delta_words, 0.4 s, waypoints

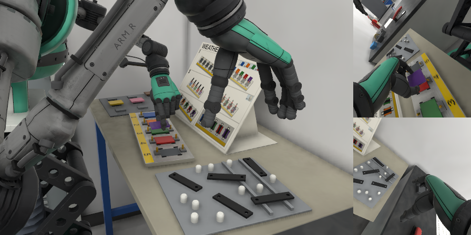R 97 148 410, 0 100 0, 91 0 41, 96, tips 15 -12 123, 21 106 124, 4 106 125, -13 107 122, -28 104 102. L -44 334 842, 3 100 1, -29 -1 96, 25, tips 15 -19 124, 15 -72 125, 7 -45 63, -10 -43 56, -22 -42 51. Base. Camera 413, 0 35 94, 100 0 0

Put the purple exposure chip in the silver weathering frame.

R right 0 tipaway 0 L right 34 down 19 near 63 cw 1 tipright 1 close 15t501485497i502515497m500500500r500500501l501500500 B500500500
